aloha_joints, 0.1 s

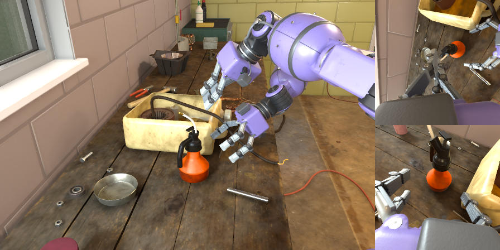R joints 115 61 -89 111 -146 42 -98, 711 46 99, 71 46 -53, 48 -87 -10, 128. L joints 138 70 -86 96 84 -70 2, 733 109 289, 63 -9 -77, -67 -55 -49, 0. Torso joints 411. Camera 566 923 622, 24 -86 -45, -97 -25 -3
[2.407, 1.219, -1.502, 1.672, 1.459, -1.219, 0.032, 0.00, 2.001, 1.063, -1.545, 1.932, -2.545, 0.731, -1.709, 1.00, 0.411]

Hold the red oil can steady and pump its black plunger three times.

[2.407, 1.219, -1.501, 1.671, 1.460, -1.219, 0.031, 0.00, 2.002, 1.009, -1.570, 1.847, -2.555, 0.693, -1.706, 1.00, 0.411]
